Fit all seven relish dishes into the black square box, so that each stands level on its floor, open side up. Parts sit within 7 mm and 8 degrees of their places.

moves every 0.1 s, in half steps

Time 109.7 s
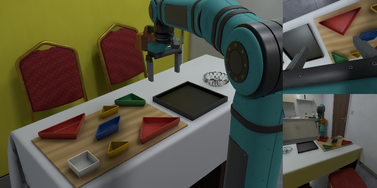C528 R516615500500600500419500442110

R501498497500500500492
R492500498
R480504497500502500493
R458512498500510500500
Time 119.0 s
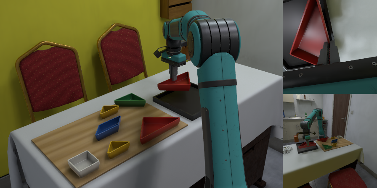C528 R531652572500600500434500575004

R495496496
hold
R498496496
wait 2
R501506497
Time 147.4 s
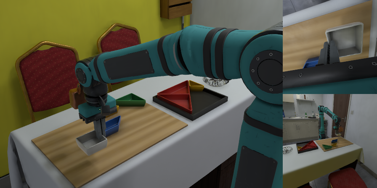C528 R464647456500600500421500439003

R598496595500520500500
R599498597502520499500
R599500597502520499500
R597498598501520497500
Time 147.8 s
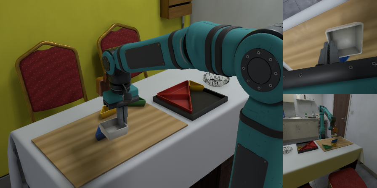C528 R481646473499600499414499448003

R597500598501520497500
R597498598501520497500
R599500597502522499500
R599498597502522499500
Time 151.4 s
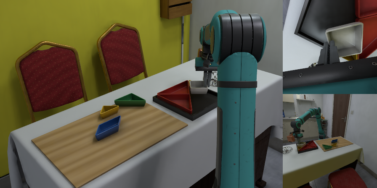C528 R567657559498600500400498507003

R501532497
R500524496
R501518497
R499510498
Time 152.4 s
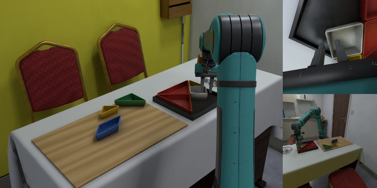C528 R567663559498600500400498507026

R499484498
R498468496
R487442493500502500500
R469426485500504500500
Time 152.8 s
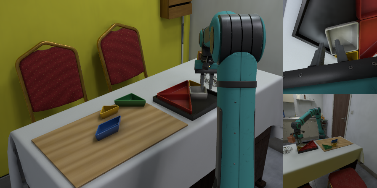C528 R566657559498600500400498508026

R434432474500512500500
R402452461500520500500
R381476455500526500500
R374490451500528500500
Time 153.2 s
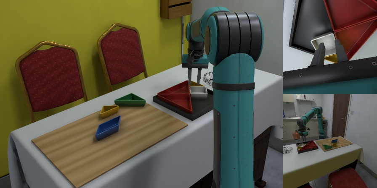C528 R549650553499600500402499520026

R374496451500528500500
R373498450500528500500
R375498449500528500500
R373498450500528500500
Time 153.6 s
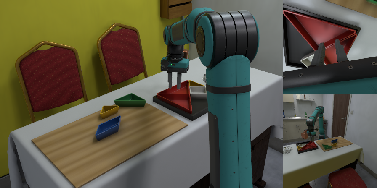C528 R527650545499600501407499537026

R373496450500528500500
R373498450498528501500
R373496450498528501500
R373498450498528501500
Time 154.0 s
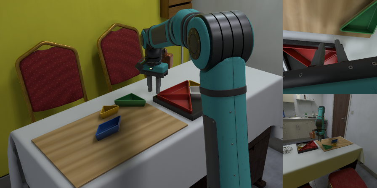C528 R505650536500600500415500552026

R373498450500528500500
R374498451500528500500
R374500451500528500500
R374504451499528503500
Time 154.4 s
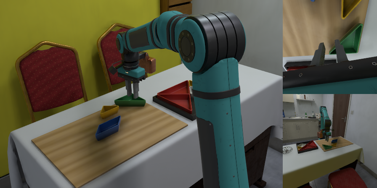C528 R482650528501600500425500566026

R379508451499526503500
R388510456498522501500
R411510466500516500500
R439510476
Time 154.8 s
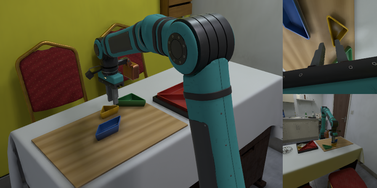C528 R464652521501600500434501575026

R470504486
hold
R499498498
hold
hold
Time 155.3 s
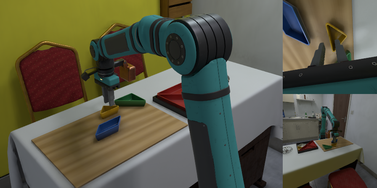C528 R461653520500600500435500576026

hold
hold
R502498499
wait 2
R502508499
R502522499
R502538499
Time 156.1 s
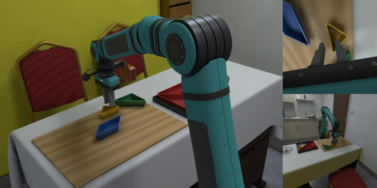C528 R461655521500600500435500576026

R502544499
R500538500
R501528497
R501516497
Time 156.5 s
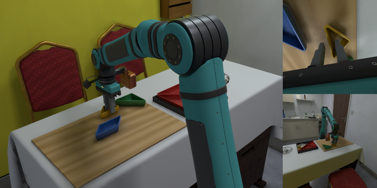C528 R461662521500600500435500576026

hold
hold
hold
R500498500500500500474
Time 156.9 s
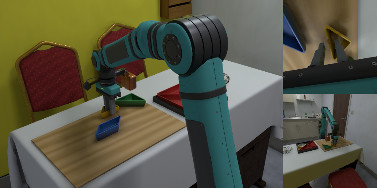C528 R461663521500600500435500576026

hold
hold
hold
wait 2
R501484497
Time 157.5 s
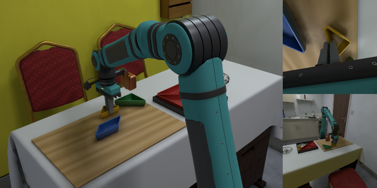C528 R461663521500600500435500576004

R501468497
R504438498
R514416501
R550418509
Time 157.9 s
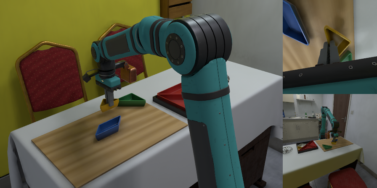C528 R463652521500600500435500576004

R587436519
R618464525
R628482527
R632494527
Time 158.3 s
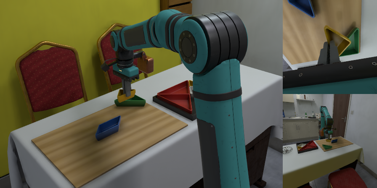C528 R482646525500600500435500576004

R633498529
R633498529
R633496529
R632498527
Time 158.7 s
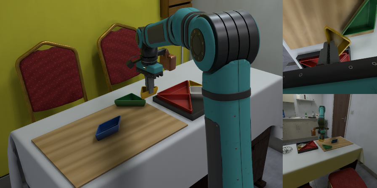C528 R506646530500600500435500576004

R633498529
R633500529
R633500529
R632506527
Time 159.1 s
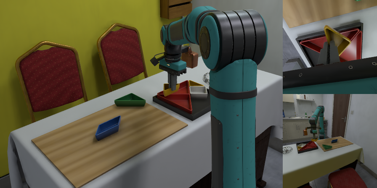C528 R529646535500600500435500576004

R632512527
R625520526
R615526525
R589524518
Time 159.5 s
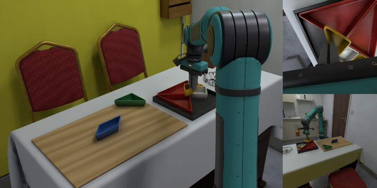C528 R551650540500600500435500576004

R562520510
R532512505
hold
hold
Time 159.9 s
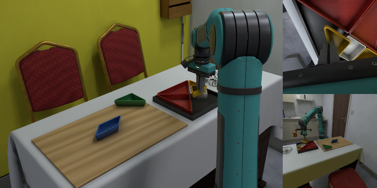C528 R557653541500600500435500576004

hold
hold
hold
R498496496
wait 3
R499506498501500502500
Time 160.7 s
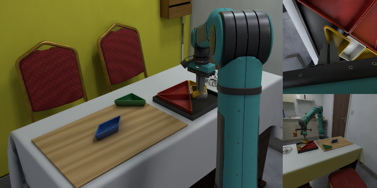C528 R557653541500600500435500576004

R499516498503500501500
R499530498
R499536498503500501500
R499536498
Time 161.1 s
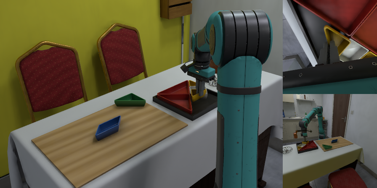C528 R557658541500600501435499576004

R499532498
R499526498
R499518498
R499510498
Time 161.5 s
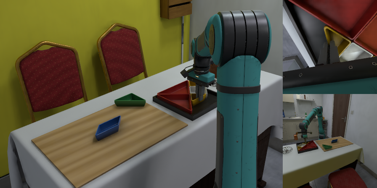C528 R557663541499600501435499576004

R501502497500500500522
hold
hold
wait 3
R499486498
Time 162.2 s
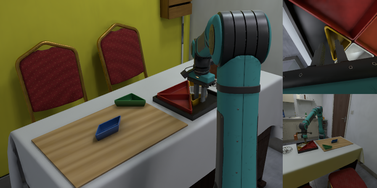C528 R557663541499600501435499576026

R498472496
R492446493
R481430485
R452432469
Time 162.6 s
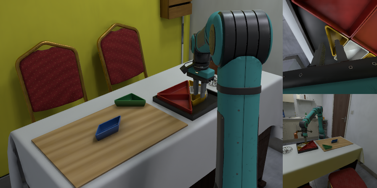C528 R555656541499600501435499576026

R424448450
R401470437
R394486432
R391494431
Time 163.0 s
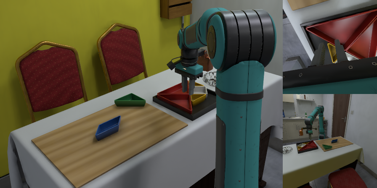C528 R540650531500600501435499576026

R391498431
R391498431
R391498431498500501500
R391498431
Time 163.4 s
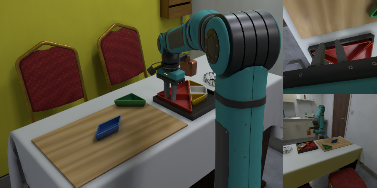C528 R521650520500600501435499576026

R390498430
R388498431
R388498431
R389498432
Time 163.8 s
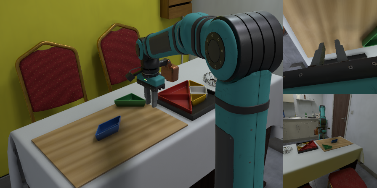C528 R501650508500600501435500576026

R391500431498500501500
R391504431
R392506433
R395510436
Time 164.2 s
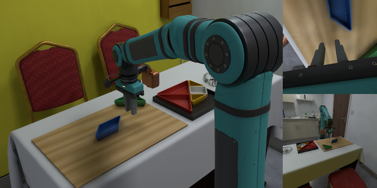C528 R482651497501600500435500576026

R404512440
R427510453
R449508468
R473504483
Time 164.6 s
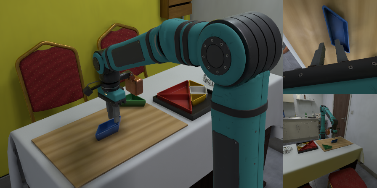C528 R468653488501600500435500576026

R489500492
hold
hold
hold
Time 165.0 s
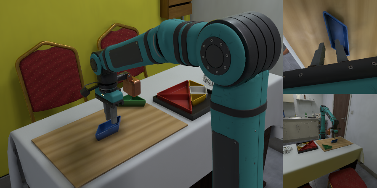C528 R466653487500600500435500576026

hold
hold
hold
R503500501
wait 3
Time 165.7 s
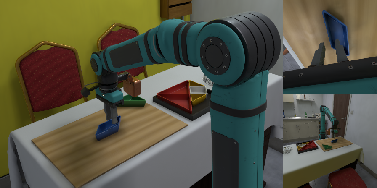C528 R467653488500600500435500576026

R501508497
R502520499
R500536500
R500544500
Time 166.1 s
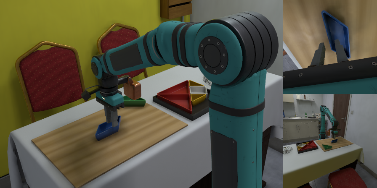C528 R467657488500600500435500576026

R501542497
R501530497
R502514499
hold
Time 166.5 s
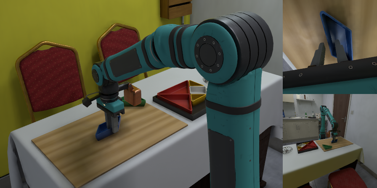C528 R467663488500600500435500576026

hold
R502498499500500500474
hold
hold
hold
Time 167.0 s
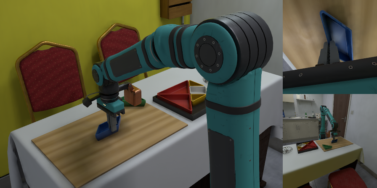C528 R467663488500600500435500576003

hold
hold
R501488497
R501474497
R502444499
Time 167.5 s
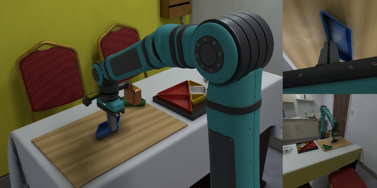C528 R467661488500600500435500576003

R508422502
R537418514
R570432529
R599458540
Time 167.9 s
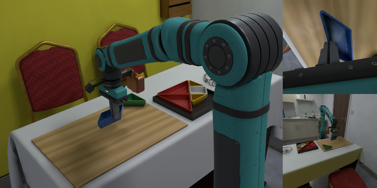C528 R472649490500600500435500576003

R611478547
R618492548
R618496548
R620498547
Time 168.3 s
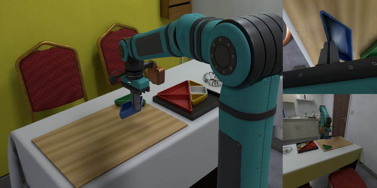C528 R492646498499600499435500576003

R618498548
R619498550
R619498550
R619500550
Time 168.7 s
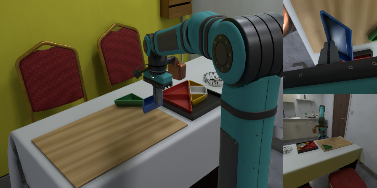C528 R513646507499600499435500576003

R619500550
R619500550
R619500550
R618506548
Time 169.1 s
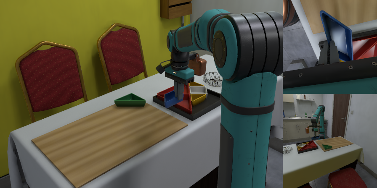C528 R534646515499600499435500576003

R618514546
R612522544
R601526541
R578524531
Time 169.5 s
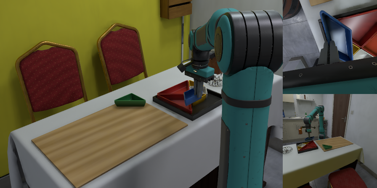C528 R554650523499600500435500576003

R552518520
R527508508
R511502503
hold
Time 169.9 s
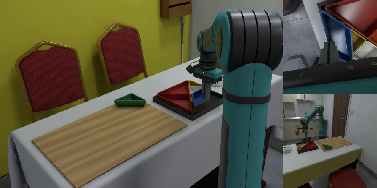C528 R560652526500600500435500576003

hold
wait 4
R498496496
hold
hold
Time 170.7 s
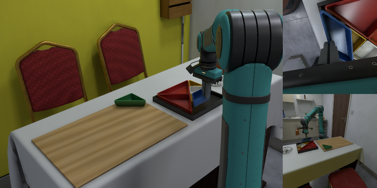C528 R560652526500600500435500576003

hold
R499506498503500501500
R499518498506500503500
R501530497
R501536497
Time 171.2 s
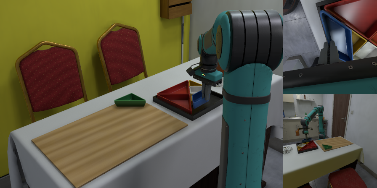C528 R560655526499600502435498576003

R501538497
R499534498
R498526496
R499518498
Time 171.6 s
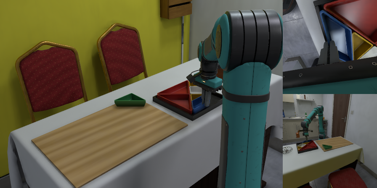C528 R560662526499600502435497576003

hold
R501502497500500500523
R501498497
hold
